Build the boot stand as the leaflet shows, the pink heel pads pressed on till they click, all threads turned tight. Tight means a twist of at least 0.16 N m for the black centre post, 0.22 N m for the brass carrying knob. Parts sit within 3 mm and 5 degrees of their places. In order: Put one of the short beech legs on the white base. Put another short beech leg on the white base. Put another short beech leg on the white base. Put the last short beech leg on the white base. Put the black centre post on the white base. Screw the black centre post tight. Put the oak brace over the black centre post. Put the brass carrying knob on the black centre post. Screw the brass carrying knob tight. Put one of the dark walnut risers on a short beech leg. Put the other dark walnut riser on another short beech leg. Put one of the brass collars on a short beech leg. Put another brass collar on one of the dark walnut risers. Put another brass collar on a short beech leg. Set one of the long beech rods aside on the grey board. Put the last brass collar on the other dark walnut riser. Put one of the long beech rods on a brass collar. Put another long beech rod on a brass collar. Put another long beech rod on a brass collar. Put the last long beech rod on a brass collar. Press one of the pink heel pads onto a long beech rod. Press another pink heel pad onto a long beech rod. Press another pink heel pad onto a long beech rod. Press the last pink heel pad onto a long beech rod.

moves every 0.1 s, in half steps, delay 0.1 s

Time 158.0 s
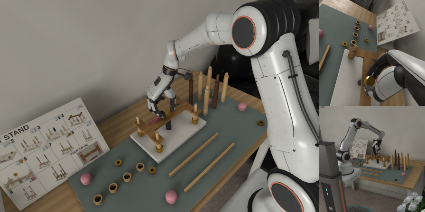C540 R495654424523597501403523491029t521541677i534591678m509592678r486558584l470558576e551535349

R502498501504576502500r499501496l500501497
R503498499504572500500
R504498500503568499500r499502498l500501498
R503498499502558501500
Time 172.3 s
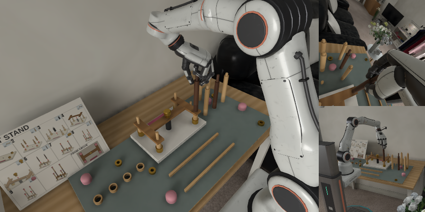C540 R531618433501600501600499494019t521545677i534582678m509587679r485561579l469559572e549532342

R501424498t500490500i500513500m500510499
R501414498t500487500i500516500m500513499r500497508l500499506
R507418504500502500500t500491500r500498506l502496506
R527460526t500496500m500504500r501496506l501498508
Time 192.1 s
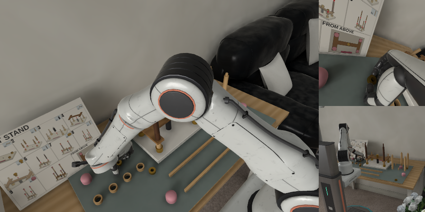C540 R436692379500600502499498600015t524540655i525590657m509562605r486557593l470555584e507551324

Rt500506498i500496498m500499495r500500496l501501496
R503484499r500500496
R503466499t501505499i501495499m500500495r500500496l501501496
R502442513i501496499m500500495r500500496l501501497
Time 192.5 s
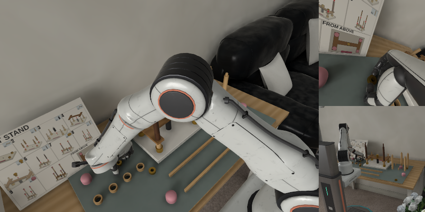C540 R436692379500600502499498600013t524541654i525590656m509561601r486557590l470556581e508551324

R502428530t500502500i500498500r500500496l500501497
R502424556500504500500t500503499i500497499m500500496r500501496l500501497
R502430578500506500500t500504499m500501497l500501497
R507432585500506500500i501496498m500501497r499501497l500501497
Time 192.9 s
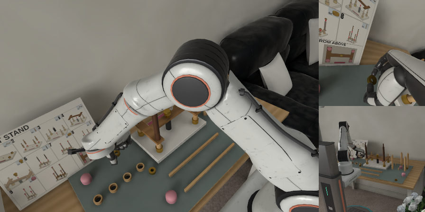C540 R436676387500600503501497600014t524541655i525590657m509561595r487557584l470558576e515544326

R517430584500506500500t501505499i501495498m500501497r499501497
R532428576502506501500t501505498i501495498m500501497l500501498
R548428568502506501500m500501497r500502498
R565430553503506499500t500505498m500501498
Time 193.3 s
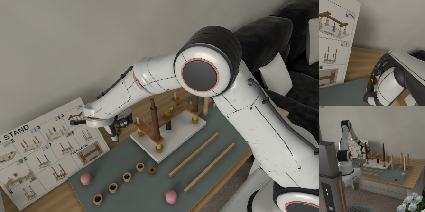C540 R440661405499600502505498600013t525542654i525589656m509563591r486558581l469559573e523540330

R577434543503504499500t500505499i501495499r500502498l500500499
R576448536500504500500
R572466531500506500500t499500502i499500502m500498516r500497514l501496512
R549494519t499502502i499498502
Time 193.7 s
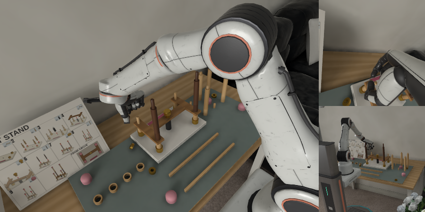C540 R456648415499600503508497600003t525548653i526582655m509563590r486560580l469559573e535532329

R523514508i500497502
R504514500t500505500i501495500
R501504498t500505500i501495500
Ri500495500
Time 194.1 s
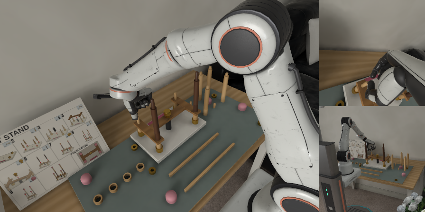C540 R460650417499600503509497600000t524551654i526579657m509561605r486557594l470555585e535532330

R503498499t500501500i500499500
R501490498501496498500t500493500i499510499
R498476495503492495500t500487500i498516499
R494476486506484489500t499484501i497518500
